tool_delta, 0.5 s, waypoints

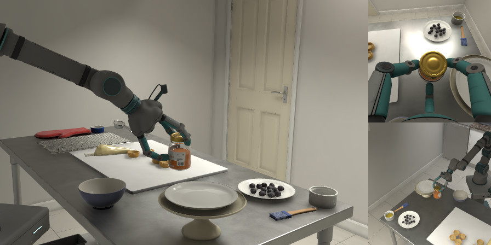R -25 295 1179, 66 66 36, 12 38 -92, 70, tips 0 -34 177, 38 29 182, -46 26 179. Camera 507, 0 19 98, 100 -1 0

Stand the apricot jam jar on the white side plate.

R566618470483510517485t500508497i492488497m500500500
